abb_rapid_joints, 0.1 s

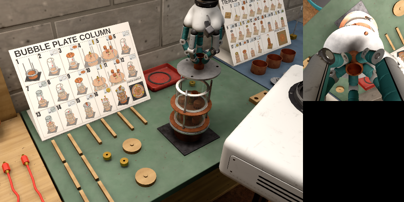R joints 19 5 134 -1 41 -2, 407 -119 281, 0 -1 -100, 96 -29 0, 24, tips 0 -19 146, 19 -6 147, 13 17 147, -12 17 146, -18 -5 146. Torso joints 814. Base. Camera 38 544 679, 51 -62 -60, -77 -64 0
MoveAbsJ [18.7,4.7,133.7,-0.6,41.4,-1.7], vmax, fine, tool0;
g_MoveTo 24.5;
Set_thumb [0.0,-18.6,146.2];
Set_index [18.9,-5.6,146.5];
Set_middle [12.8,17.0,146.9];
Set_ring [-12.4,16.8,146.0];
Set_little [-18.2,-5.4,146.2];
Set_torso [813.5];
Set_base [0.0,0.0,0.0];

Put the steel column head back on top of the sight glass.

MoveAbsJ [15.7,5.2,135.3,0.1,39.4,0.8], vmax, fine, tool0;
g_MoveTo 9.9;
Set_thumb [0.0,-6.0,139.4];
Set_index [1.0,0.2,136.4];
Set_middle [0.7,1.1,136.0];
Set_ring [-0.4,3.8,137.0];
Set_little [-0.4,0.2,135.5];
